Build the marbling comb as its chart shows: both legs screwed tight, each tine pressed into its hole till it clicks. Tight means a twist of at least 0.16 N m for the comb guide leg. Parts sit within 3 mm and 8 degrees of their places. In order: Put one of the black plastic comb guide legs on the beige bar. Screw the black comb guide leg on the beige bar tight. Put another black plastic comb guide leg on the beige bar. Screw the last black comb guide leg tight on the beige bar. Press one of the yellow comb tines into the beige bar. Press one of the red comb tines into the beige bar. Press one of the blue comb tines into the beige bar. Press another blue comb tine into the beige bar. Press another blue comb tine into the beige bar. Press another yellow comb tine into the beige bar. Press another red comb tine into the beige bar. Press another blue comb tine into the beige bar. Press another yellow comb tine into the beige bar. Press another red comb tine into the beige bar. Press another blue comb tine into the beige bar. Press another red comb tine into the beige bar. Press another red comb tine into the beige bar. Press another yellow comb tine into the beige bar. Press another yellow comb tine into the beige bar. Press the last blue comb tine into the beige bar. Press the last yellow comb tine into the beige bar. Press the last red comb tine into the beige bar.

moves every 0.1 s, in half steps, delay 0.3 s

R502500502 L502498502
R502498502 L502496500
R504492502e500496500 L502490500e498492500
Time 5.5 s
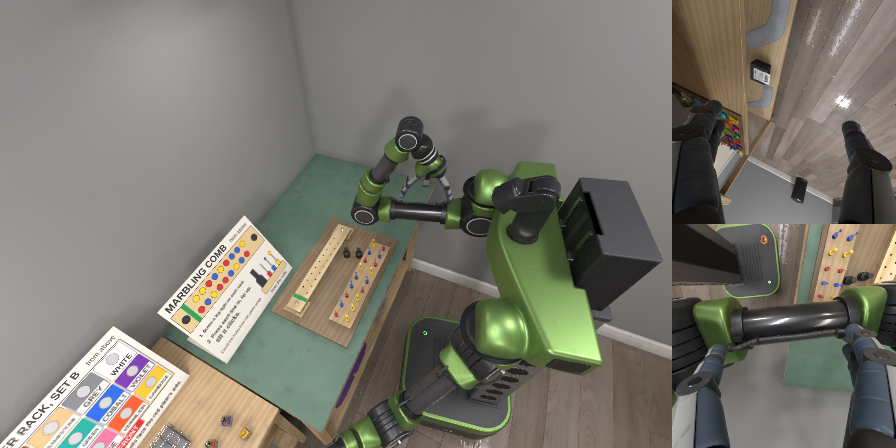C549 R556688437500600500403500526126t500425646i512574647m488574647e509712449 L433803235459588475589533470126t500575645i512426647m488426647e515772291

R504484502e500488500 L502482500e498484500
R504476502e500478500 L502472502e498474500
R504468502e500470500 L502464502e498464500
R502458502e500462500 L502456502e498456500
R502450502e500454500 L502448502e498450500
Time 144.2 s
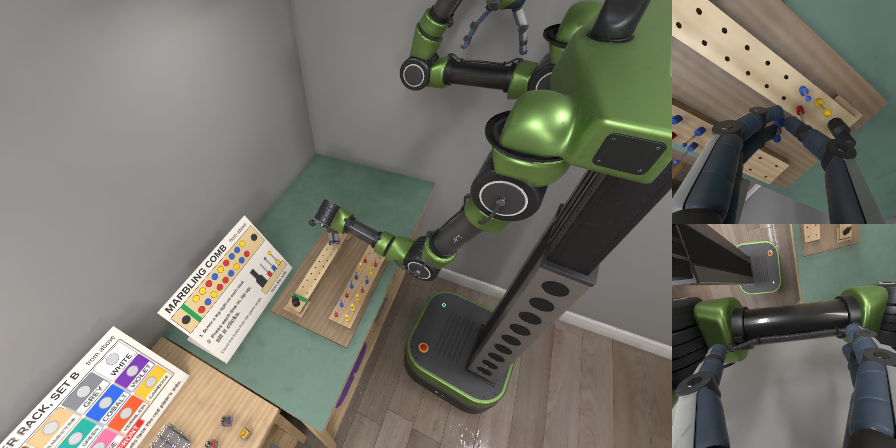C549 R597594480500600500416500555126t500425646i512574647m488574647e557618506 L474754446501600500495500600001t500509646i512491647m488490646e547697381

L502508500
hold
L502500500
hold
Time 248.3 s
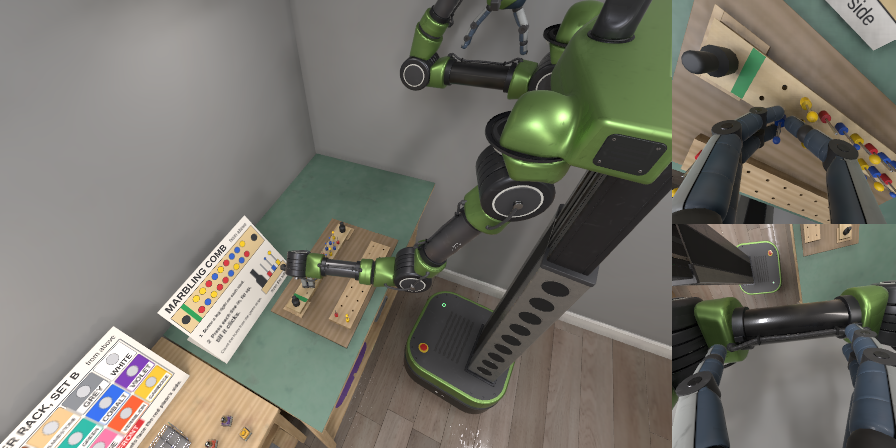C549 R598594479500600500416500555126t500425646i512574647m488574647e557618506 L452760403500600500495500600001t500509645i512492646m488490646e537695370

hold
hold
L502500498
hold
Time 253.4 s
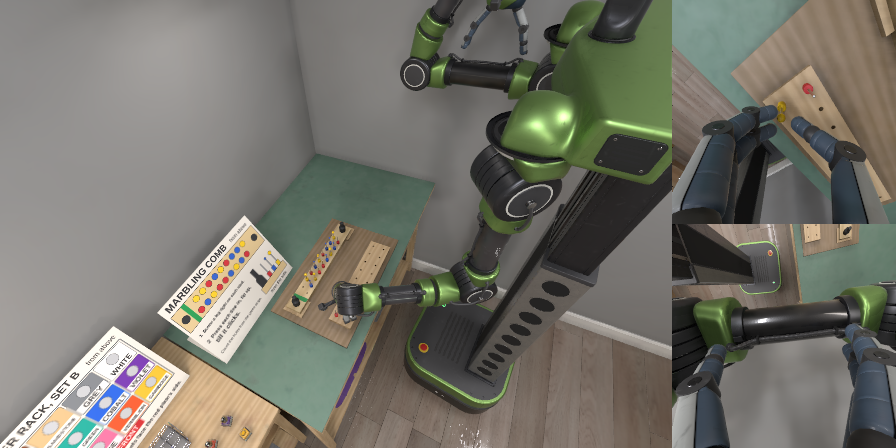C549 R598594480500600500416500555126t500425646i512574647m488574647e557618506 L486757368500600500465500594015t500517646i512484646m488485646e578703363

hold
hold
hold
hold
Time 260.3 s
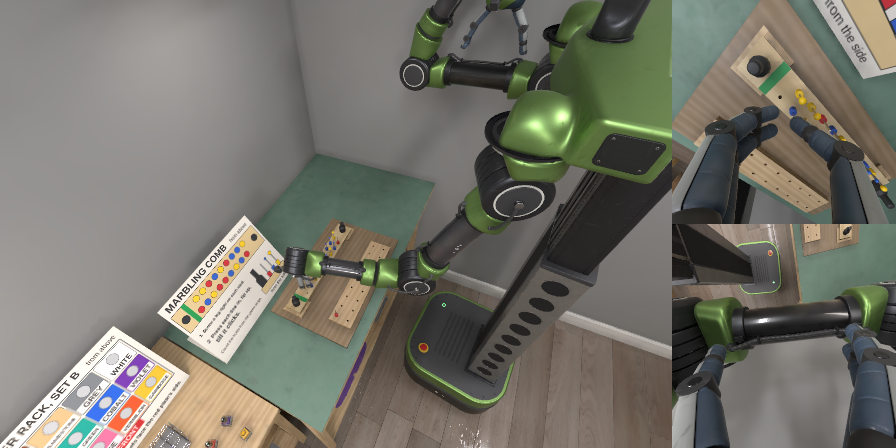C549 R597594480500600500416500555126t500425646i512574647m488574647e557618506 L451748396499600500475500597011t500515646i512486647m488486646e542697367

L584510425500490500500
L566522443
L547530460500496500500
L526526478
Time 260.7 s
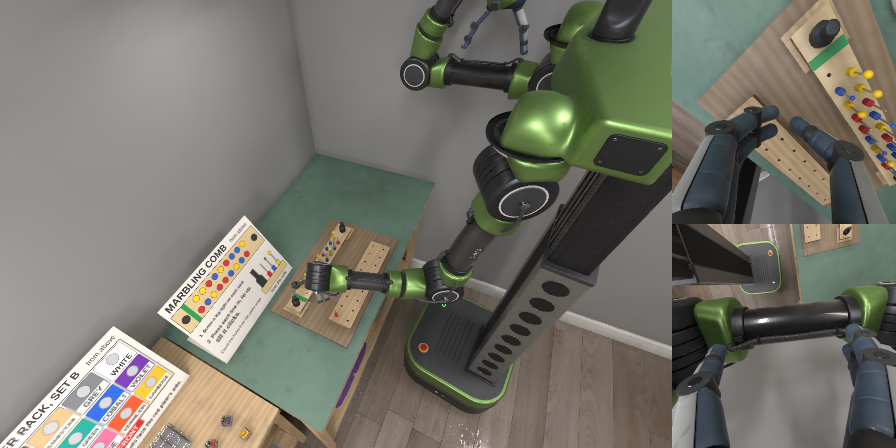C549 R598594479500600500416500555126t500425646i512574647m488574647e557618506 L468747380499600501467499594011t500515646i512486647m488486646e562702363

hold
hold
hold
hold
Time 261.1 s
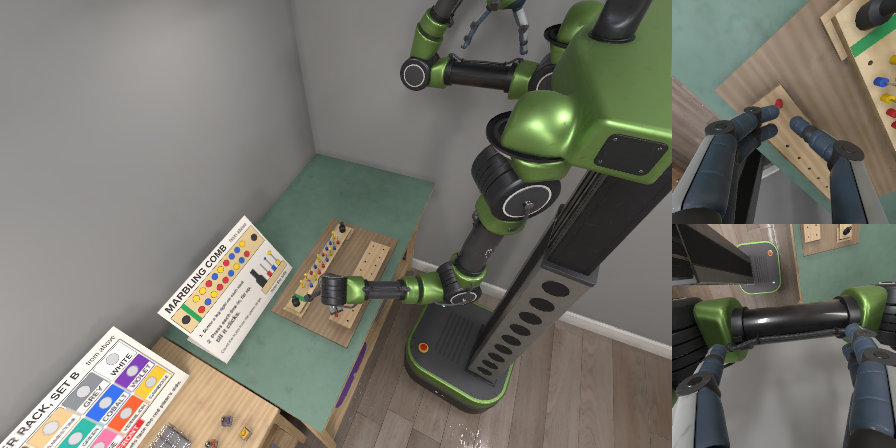C549 R598594480500600500416500555126t500425646i512574647m488574647e557618506 L475751373499600501465499594011t500515646i512486647m488486646e568703362

hold
L504516500498498500500t500502500i500498500m500498500
L504534500498498498500
L504554500
L502562500
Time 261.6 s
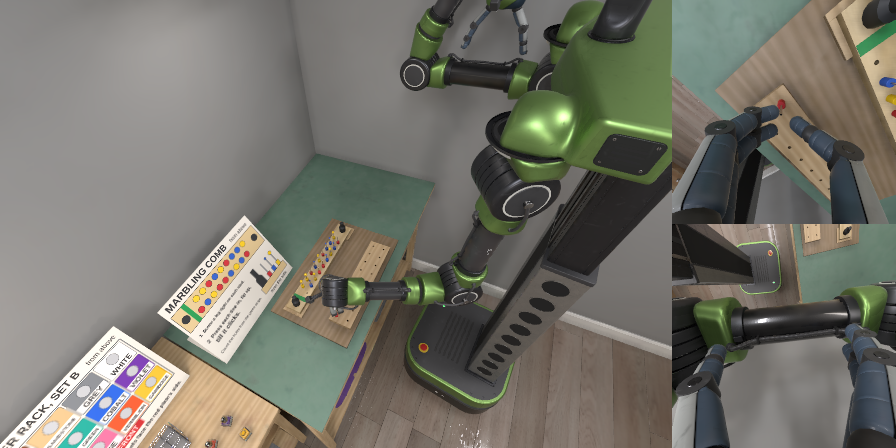C549 R598594480500600500416500555126t500425646i512574647m488574647e557618506 L476752373499600501465499594012t500515646i512486647m488486646e568703362

L502558498
L502546498
L502528498
L502512500
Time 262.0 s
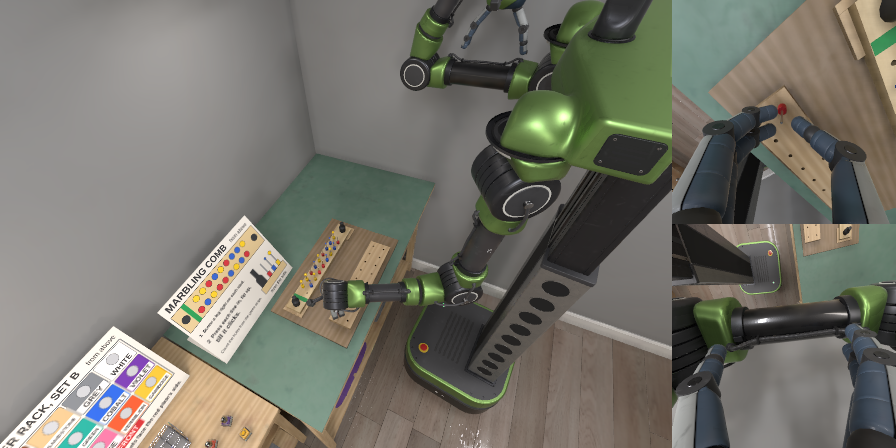C549 R598594480500600500416500555126t500425646i512574647m488574647e557618506 L476760373501600500464500593015t500517646i512485647m488484646e568703362

hold
hold
Lt500495500i500504500m500504500
Lt500494500i500505500
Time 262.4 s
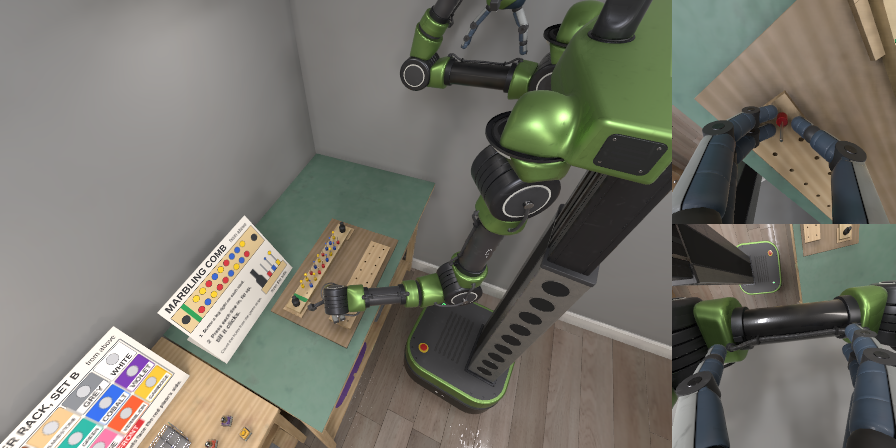C549 R598594479500600500416500555126t500425646i512574647m488574647e557618506 L476765373500600500464500593015t500517646i512484647m488484646e568703362

Lt500494500i500505500m500505500
Lt500494500i500505500m500505500
Lt500494500i500505500m500505500
Lt500499500i500503500m500501500
Lt500496498i500503499m500502499
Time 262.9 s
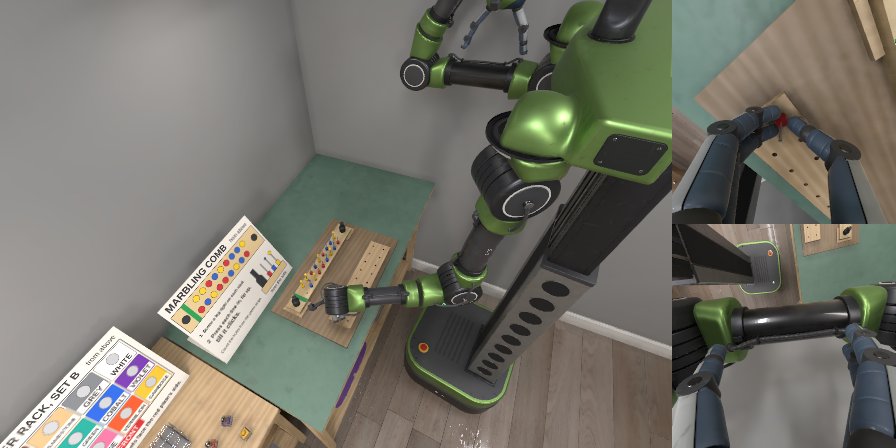C549 R598594480500600500416500555126t500425646i512574647m488574647e557618506 L476765373500600500464500593005t500511646i512489647m488489647e568703362

Lt500495497i500503498m500503498
L502496500t500493497i500505498m500505498
L502482500
L502464500
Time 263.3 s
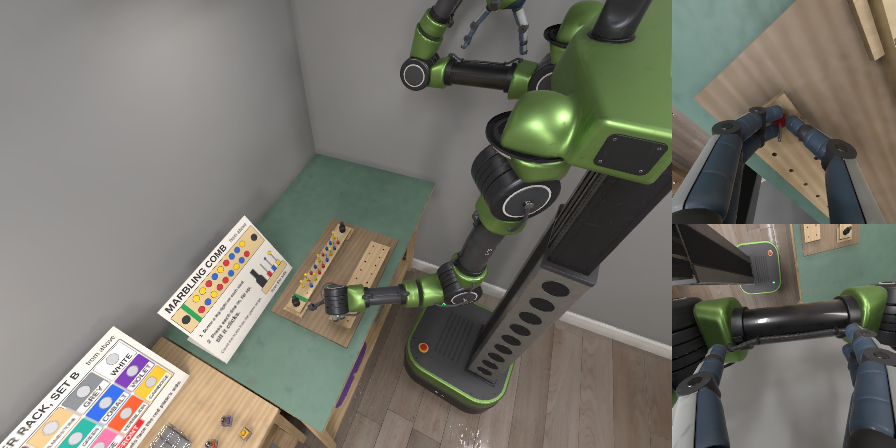C549 R598594480500600500416500555126t500425646i512574647m488574647e557618506 L476765373500600500464500593002t500510646i512490647m488490647e568703362

L502438500
L500418502500502500500
L481410518500508500500
L457416536500514500500
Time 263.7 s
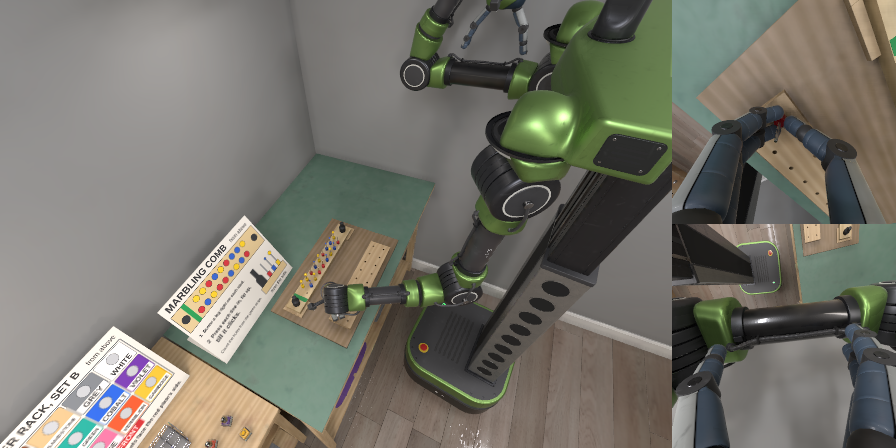C549 R597594479500600500416500555126t500425646i512574647m488574647e557618506 L476762373500600500464500593001t500509646i512491647m488490647e568703362

L430440558500524500500
L413466571500530500500
L404486580500532500500
L402498582500532500500
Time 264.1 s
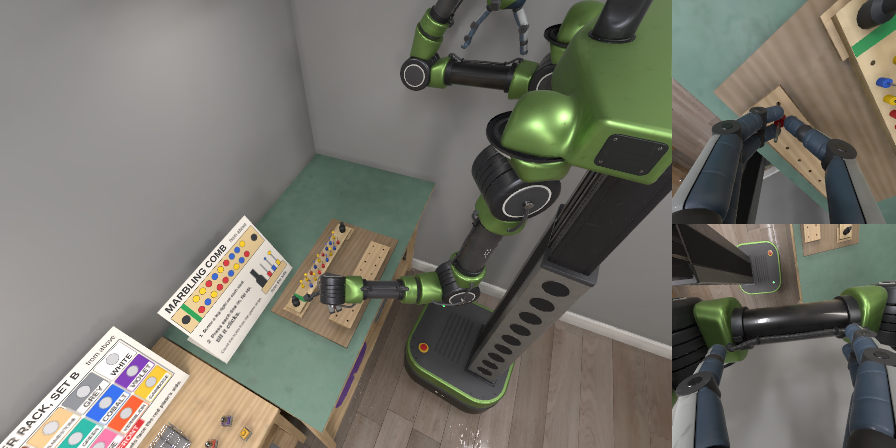C549 R598594479500600500416500555126t500425646i512574647m488574647e557618506 L472749376500600500468500595001t500508645i512491647m488490647e562702363

L410516577502530500500
L421534566502526502500
L448554546502518502500
L472564524
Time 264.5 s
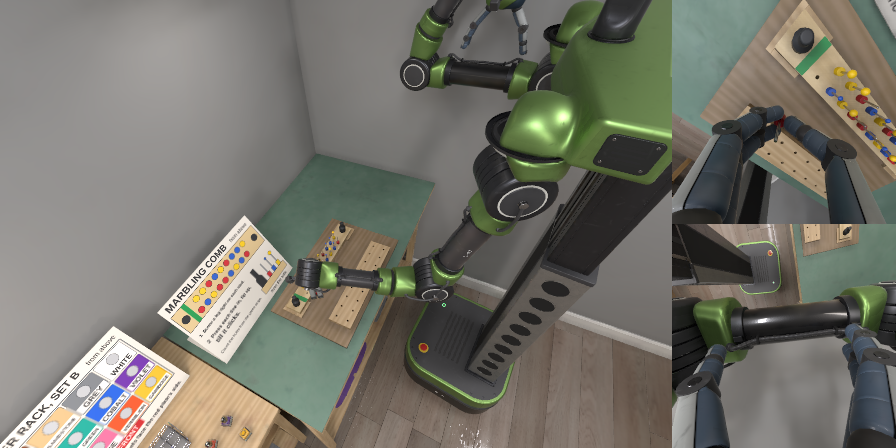C549 R597594480500600500416500555126t500425646i512574647m488574647e557618506 L457747389500600499485501599001t500508645i512491647m488490647e543697366

L493560509
L500546500
L502528500
hold
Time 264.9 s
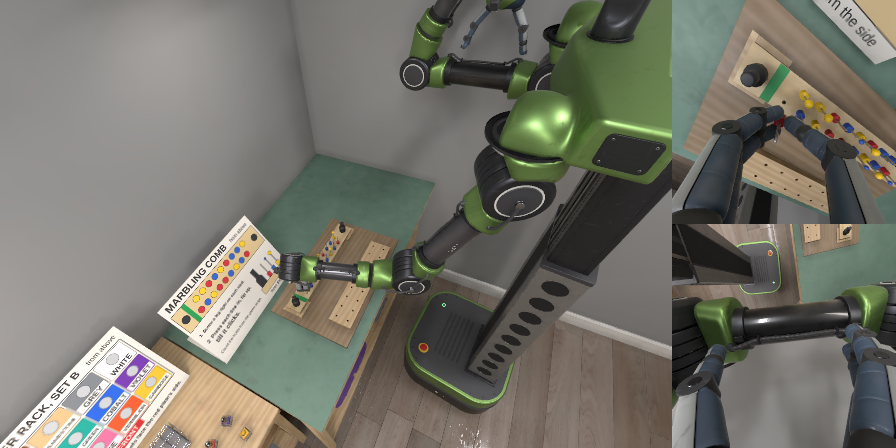C549 R597594480500600500416500555126t500425646i512574647m488574647e557618506 L448755396501600500495500600001t500508645i512491647m488490647e535694368

hold
hold
L504498500
hold
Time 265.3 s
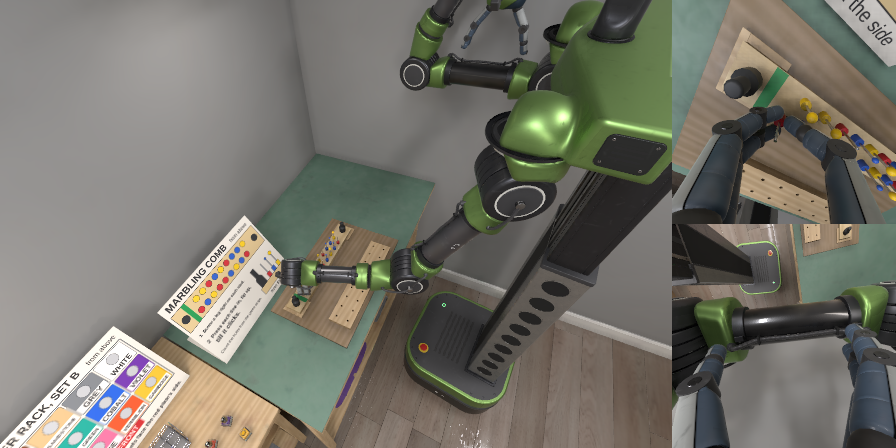C549 R598594479500600500416500555126t500425646i512574647m488574647e557618506 L448760396500600500495500600001t500508645i512491647m488490647e534694368

hold
hold
L502500500
L502502500
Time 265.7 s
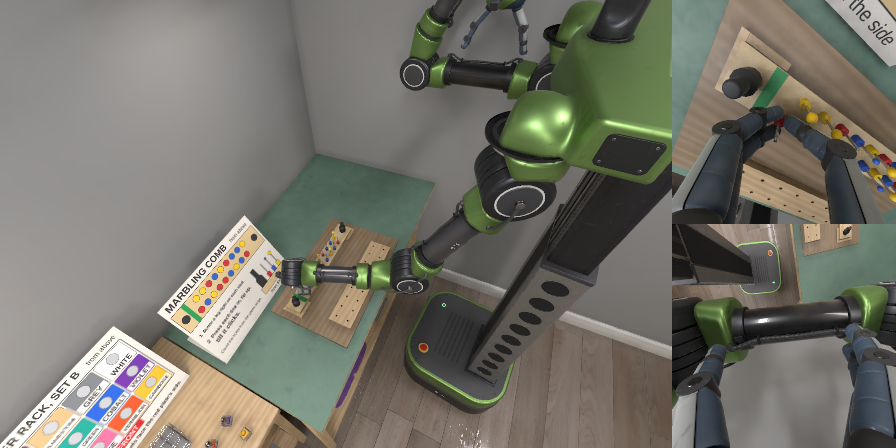C549 R597594479500600500416500555126t500425646i512574647m488574647e557618506 L448760396500600500495500600001t500508645i512491647m488490647e535694368

L502504500
L502504500
L502504500
L502504500
L502506500
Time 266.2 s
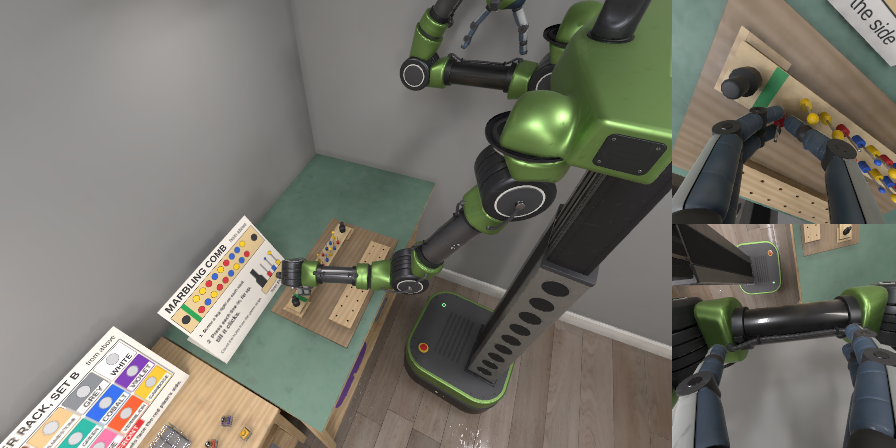C549 R597594479500600500416500555126t500425646i512574647m488574647e557618506 L448761396500600500495500600001t500508645i512491647m488490647e535694368

L502508500
L502512500
L502512500
L502512500
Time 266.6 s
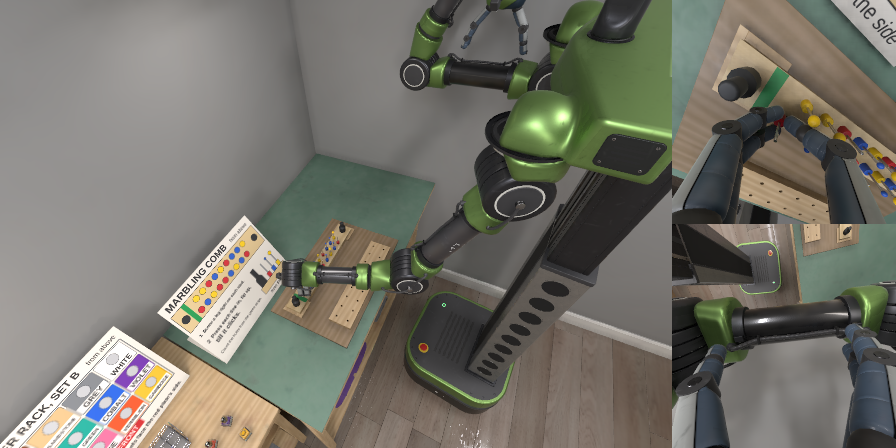C549 R598594479500600500416500555126t500425646i512574647m488574647e557618506 L448762396500600500495500600001t500508645i512491647m488490647e534694368

L502510500
hold
L502498500
hold
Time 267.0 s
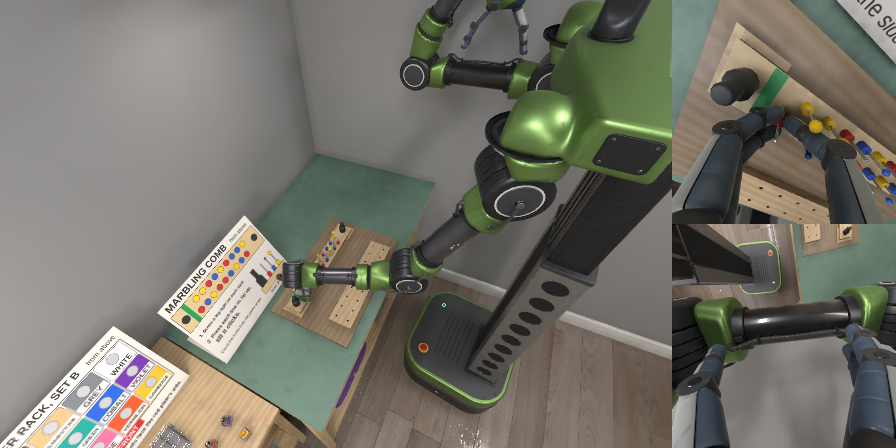C549 R598594480500600500416500555126t500425646i512574647m488574647e557618506 L448764396500600500495500600000t500508645i512492647m488490646e534693368

hold
L502498498
hold
hold
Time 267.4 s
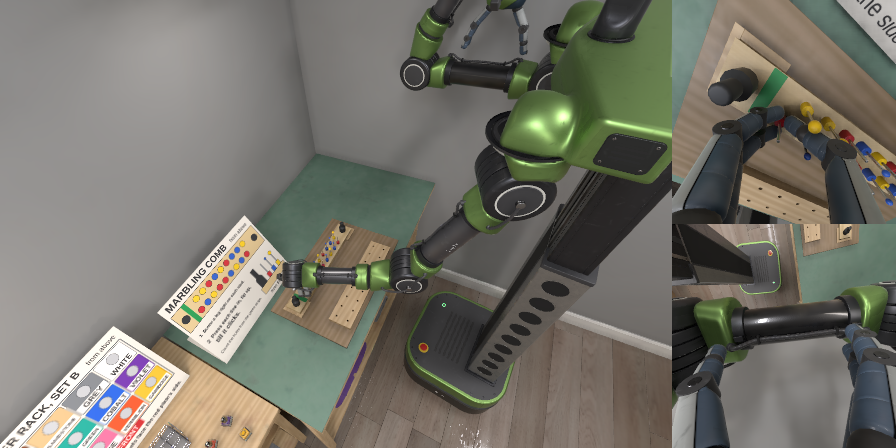C549 R597594480500600500416500555126t500425646i512574647m488574647e557618506 L448764396500600500495500600000t500509646i512492647m488491646e534693368

L502496498
L502492498t500496498i500502499m500502499
L504474498t500501499i500498500m500499500
L504450498t500505500i500495500m500496500
L504420498t500505500i500494500m500496500
L508402497t500505500
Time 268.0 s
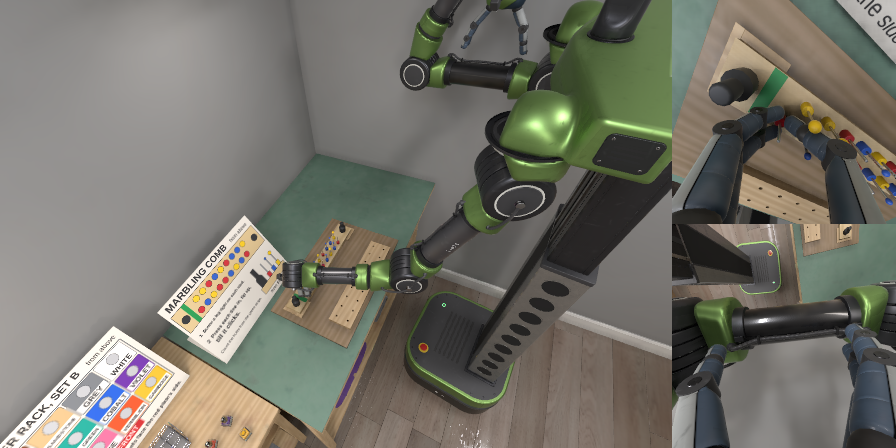C549 R597594480500600500416500555126t500425646i512574647m488574647e557618506 L448764396500600500495500600001t500509646i512492647m488491646e534693368

L517388493i500498500
L535384483t500501500
L560394471
L581410459
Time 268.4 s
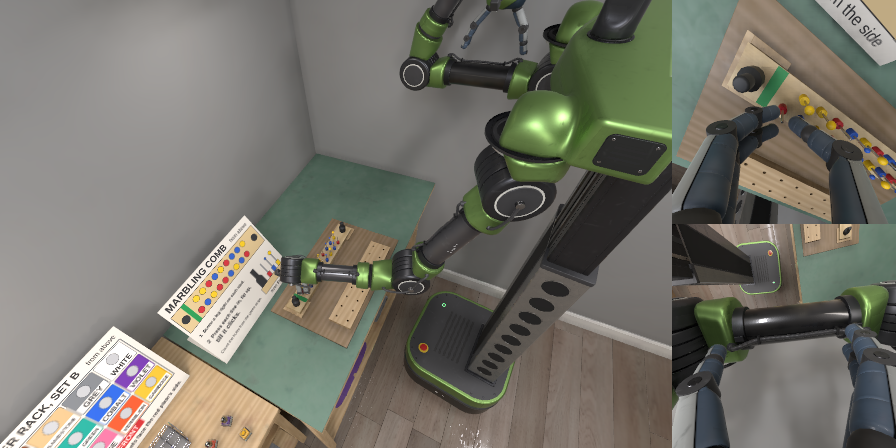C549 R598594479500600500416500555126t500425646i512574647m488574647e557618506 L448754396499600500495500600010t500514646i512487647m488487646e536694368

L591432455
L589454457
L575472464
L558484473
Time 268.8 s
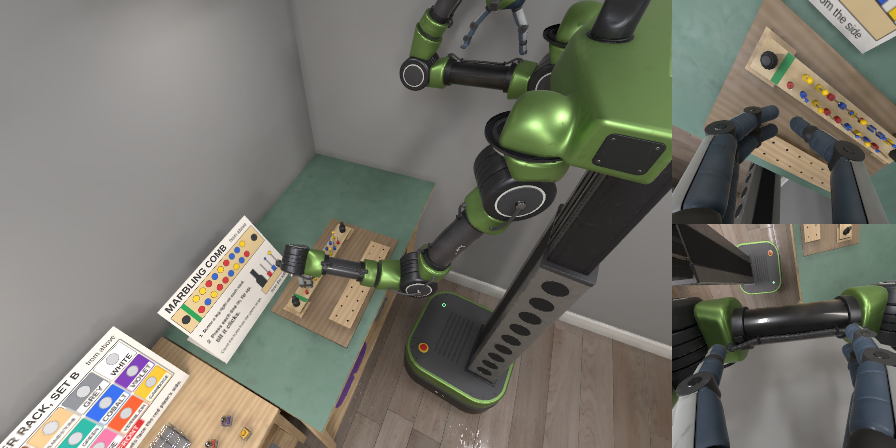C549 R597594480500600500416500555126t500425646i512574647m488574647e557618506 L455737392499600500495500600012t500515646i512486647m488486646e542697366

L535490483
hold
L508498497
hold
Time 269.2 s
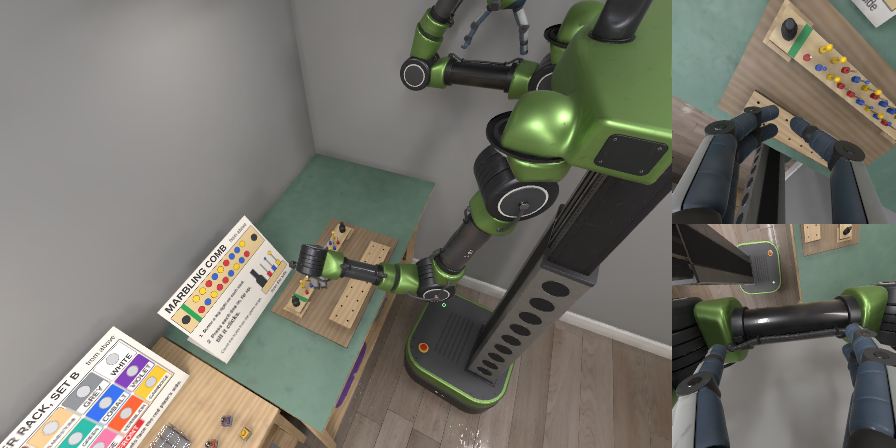C549 R598594479500600500416500555126t500425646i512574647m488574647e557618506 L469731386499600500495500600012t500515646i512486647m488486646e553700364

hold
hold
hold
hold
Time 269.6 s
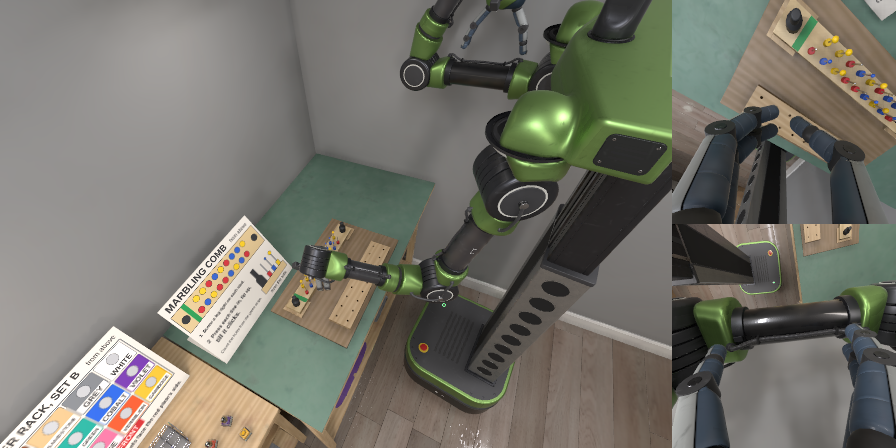C549 R597594480500600500416500555126t500425646i512574647m488574647e557618506 L470730385500600500495500600012t500515646i512486647m488486646e553700364

hold
hold
hold
hold
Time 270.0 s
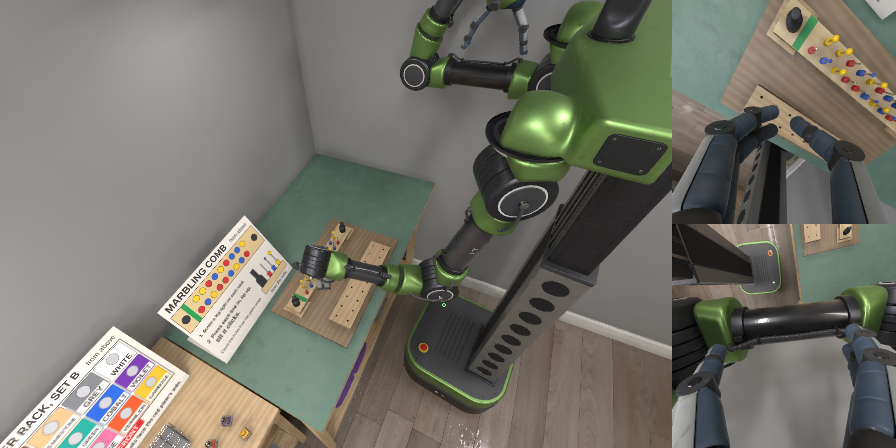C549 R598594479500600500416500555126t500425646i512574647m488574647e557618506 L470730385500600500495500600012t500515646i512486647m488486646e553700364

hold
hold
hold
hold
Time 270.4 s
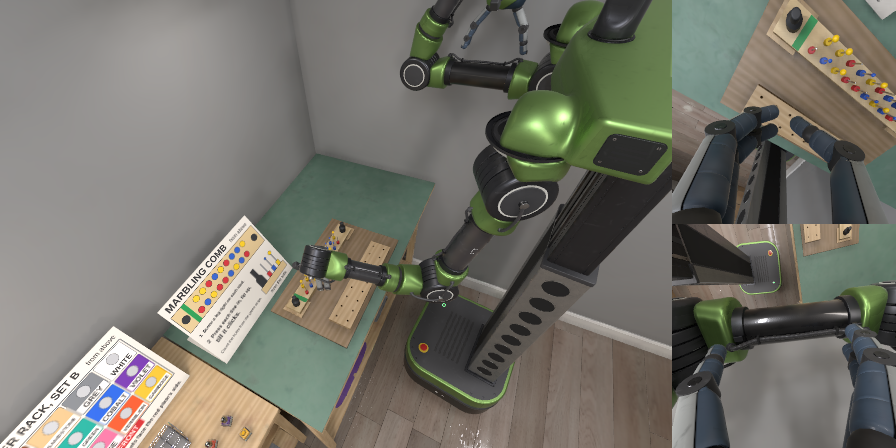C549 R598594480500600500416500555126t500425646i512574647m488574647e557618506 L470731385500600500495500600012t500515646i512486647m488486646e553700364

done
